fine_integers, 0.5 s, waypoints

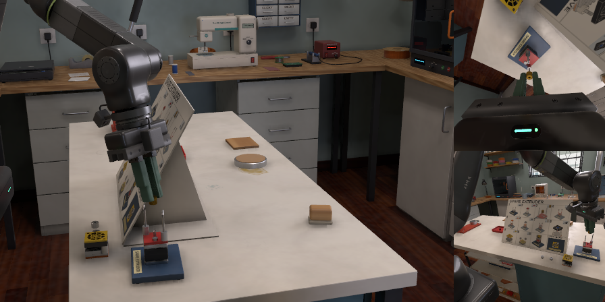R 517 -420 143, 18 -17 -97, 70 72 0, 13. Base. Camera 504 -1413 519, 14 95 -29, 99 -15 -2
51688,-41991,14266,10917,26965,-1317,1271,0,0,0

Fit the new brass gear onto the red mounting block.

51727,-41986,9740,10915,26964,-1320,0,-4,-17,0
